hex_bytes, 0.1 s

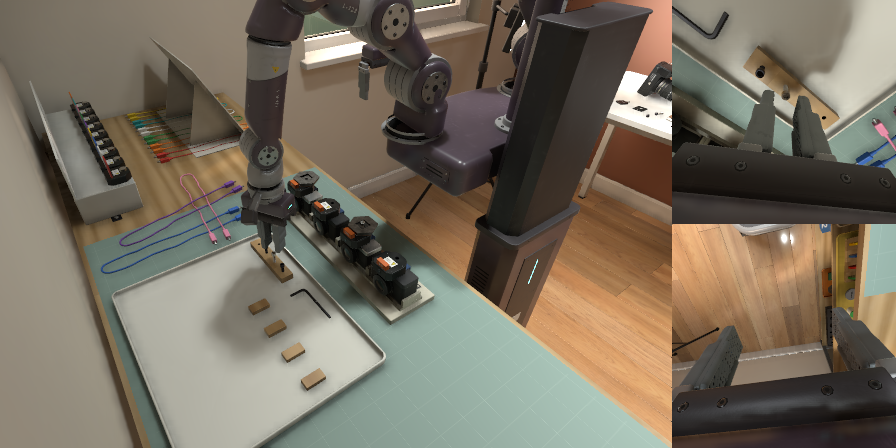R 120 436 1151, 0 100 0, -82 0 -57, 94. L -131 584 678, 0 100 0, -91 0 41, 22. Base. Camera 657, 0 62 79, 100 0 0

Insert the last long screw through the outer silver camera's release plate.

8008008008008008000007FB80E848800800800C3F800800800
